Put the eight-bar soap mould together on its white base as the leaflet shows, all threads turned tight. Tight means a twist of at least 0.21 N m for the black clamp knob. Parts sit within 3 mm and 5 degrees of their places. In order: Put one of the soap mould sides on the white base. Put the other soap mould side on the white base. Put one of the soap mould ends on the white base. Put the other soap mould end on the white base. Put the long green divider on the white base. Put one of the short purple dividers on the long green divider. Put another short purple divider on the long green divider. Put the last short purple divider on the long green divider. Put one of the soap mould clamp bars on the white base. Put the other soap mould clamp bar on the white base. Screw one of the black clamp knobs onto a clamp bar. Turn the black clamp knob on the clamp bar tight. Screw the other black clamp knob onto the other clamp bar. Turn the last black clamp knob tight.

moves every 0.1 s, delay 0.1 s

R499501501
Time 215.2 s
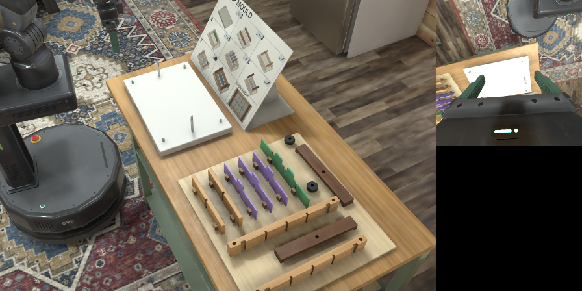C549 R424709537500600500468500595110e345630579

B499499501
B498495503
R500501500 B496490506
B494485510
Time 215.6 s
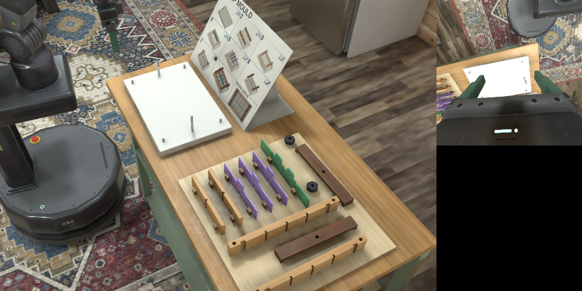C549 R424709536500600500467500595110e345630577

B492480514
B491475517
B489470519
B487465522
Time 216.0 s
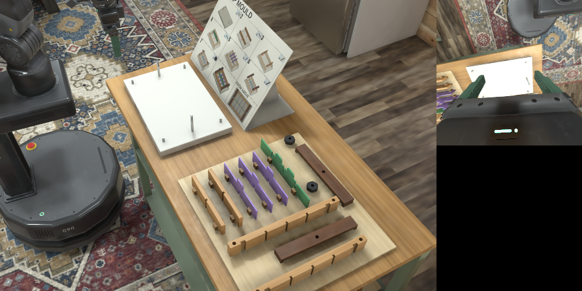C549 R426709530500600500463500593110e344630567

B485461525
B484457528
B483453531
B481449533
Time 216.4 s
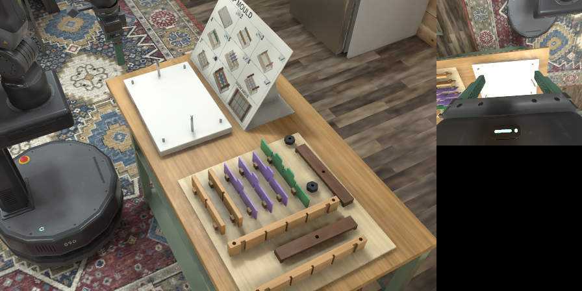C549 R429709519500600500455500589110e345630549

B480446535
B479443537
B478440539
B478437541
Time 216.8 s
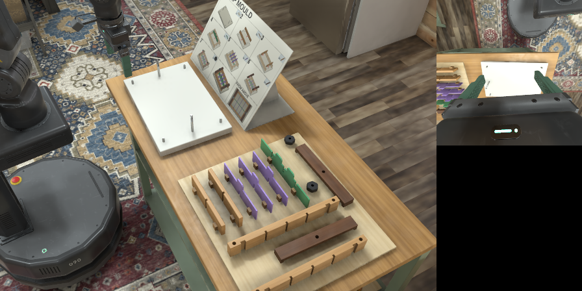C549 R435709505500600500445500584110e347630526

B477435542
B476434543
B475432544
B475431545
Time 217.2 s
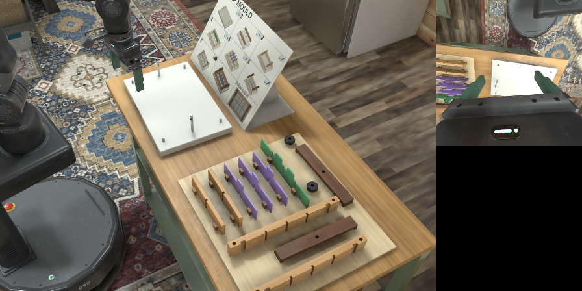C549 R443709489500600500435500576110e354630499

B475430546
B476430546
B476430545
B475430545
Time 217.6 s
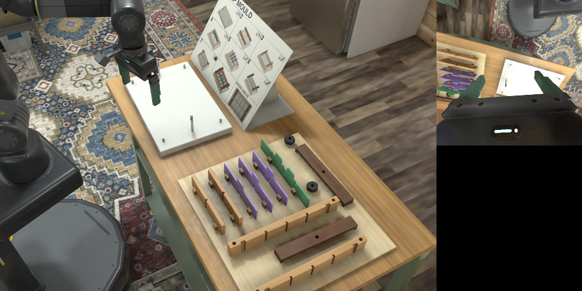C549 R455709475500600500425500566110e365630472

B475431545
B476432544
B477434543
B477436542
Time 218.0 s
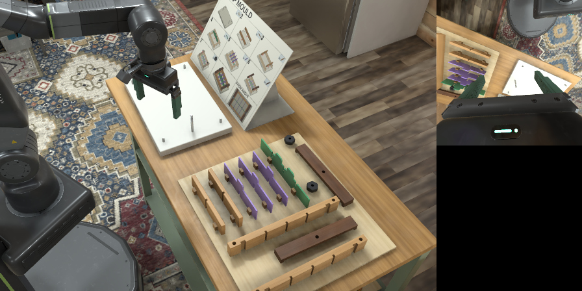C549 R468709462500600500417500556110e379630447

B477438540
B478441538
B480444537
B481447535
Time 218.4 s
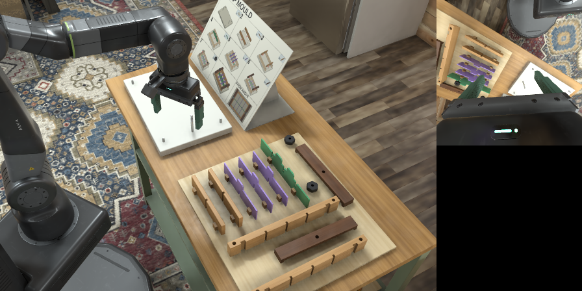C549 R480709452500600500411500545110e394630427

B482450532
B483454529
R495500512 B484458527
B486463525
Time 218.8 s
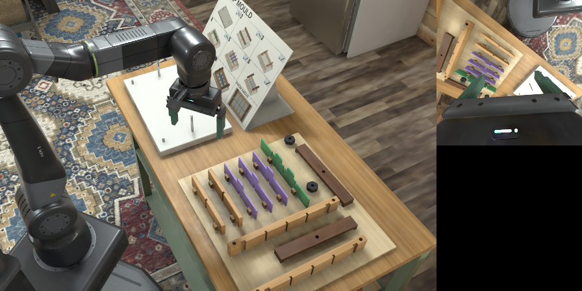C549 R491709445500600500407500537110e407630413

B487468522
B489472519
B491476515
B493481512
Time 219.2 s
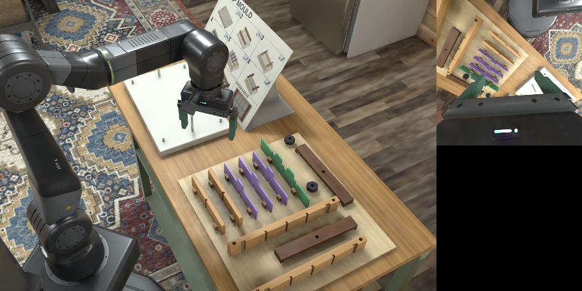C549 R498709442500600500405500532110e416630404

B495486509
B496491506
hold
hold
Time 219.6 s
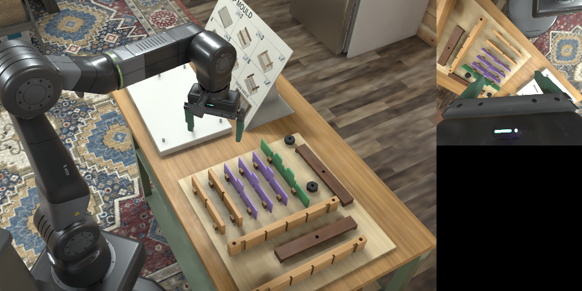C549 R500709441500600500405500530110e419630402

hold
hold
hold
R506505494500501500460
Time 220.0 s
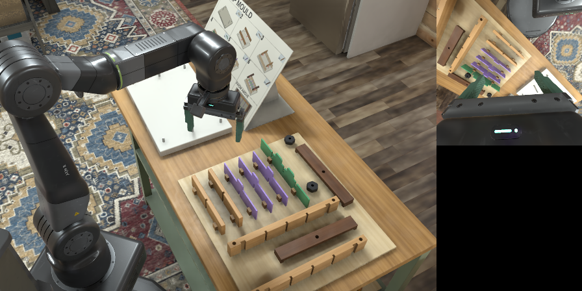C549 R500709440500600500405500530110e419630401

R515511485500502500460
R526517474500505500460
R535521467500509500500
R539524461499515500460
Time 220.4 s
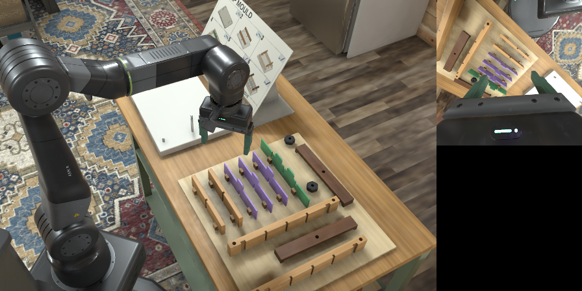C549 R511715430499600501407499537074e426631404

R541525459499520499464
R542525458499522499500
R542526458499523499500
R543526458499523499500
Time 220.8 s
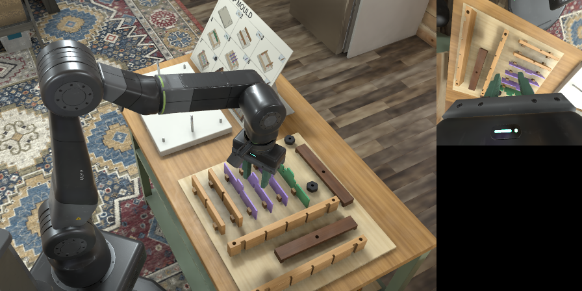C549 R529726411499600500423499564038e442634405

R543526458500523499500
R542526458500522499500
R541528459499520499500
R538533463499514499500
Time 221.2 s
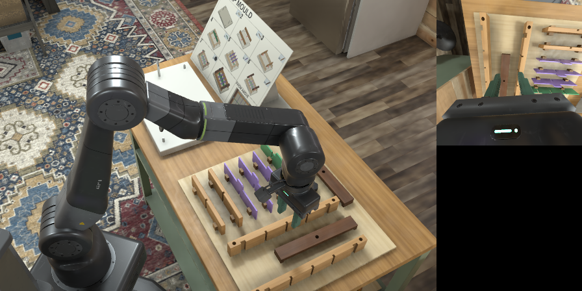C549 R547737392500600501447499585038e461641402

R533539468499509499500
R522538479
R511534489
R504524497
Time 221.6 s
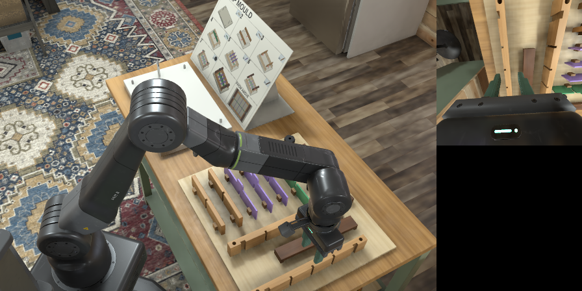C549 R558752382500600500454500589038e475650398

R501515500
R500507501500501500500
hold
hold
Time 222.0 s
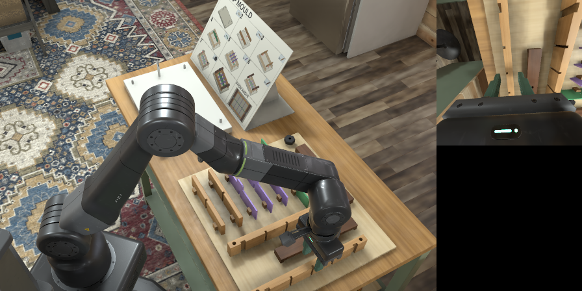C549 R558756381500600500455500589038e477651398

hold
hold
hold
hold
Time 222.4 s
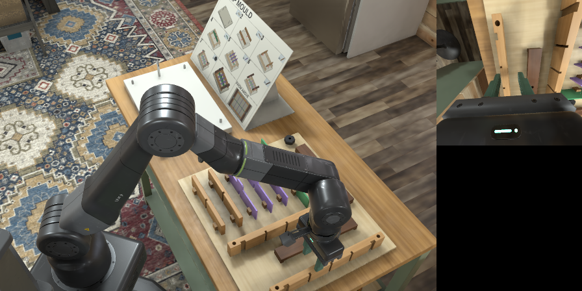C549 R558756381500600500455500589038e477651398

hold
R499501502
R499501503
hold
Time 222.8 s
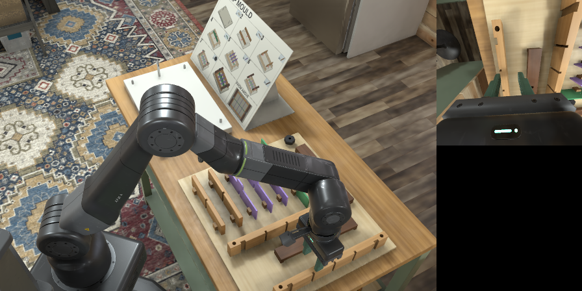C549 R558756382500600500455500589038e477651398

R499501502
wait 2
R508502503
R516503505
R520504505
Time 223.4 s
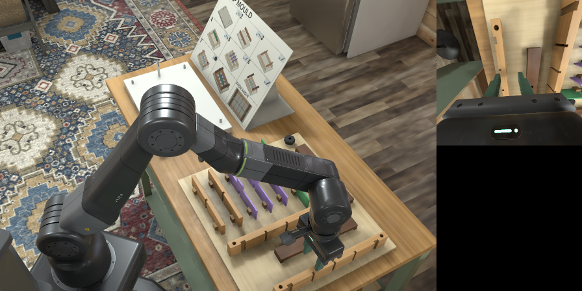C549 R561757382500600500455500589038e480653399

R520503505
R520503505
R518504505
R511506504
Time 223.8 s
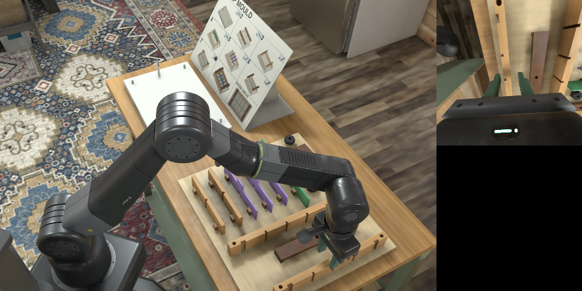C549 R570758384500600500455500589038e486659400

R503509502
R500515501
R499520501
R499518501
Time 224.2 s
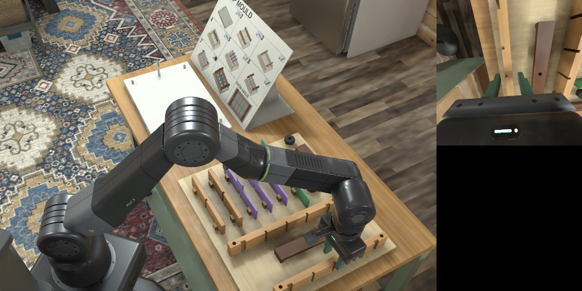C549 R572763384500600500455500589038e489662400

R499511501
R499505501
hold
hold
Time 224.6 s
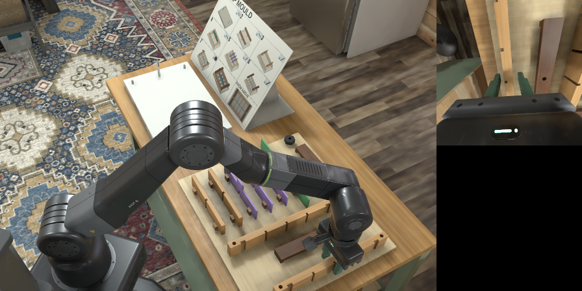C549 R572767384500600500455500589038e490663400

R499501501499500500462
hold
hold
hold
hold
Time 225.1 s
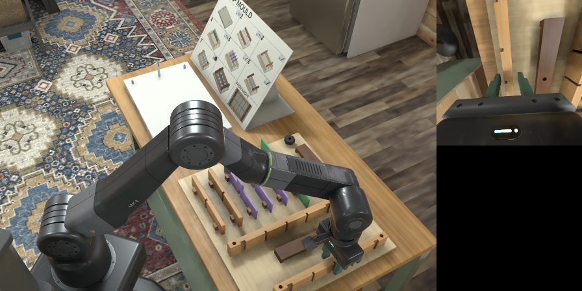C549 R572767384500600499455501589018e490663400

hold
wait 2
R499489502
R499475502
R499458503
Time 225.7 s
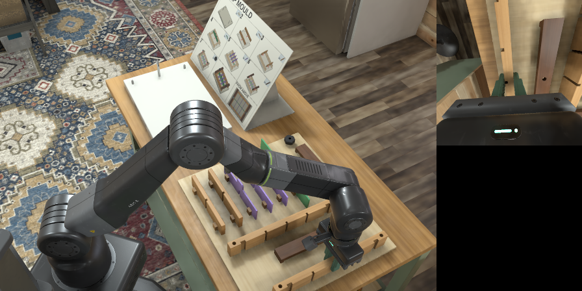C549 R572764384500600499455500589018e488661400

R497449507
R489449521500502500500
R480458536500505500500
R473475549500508500500
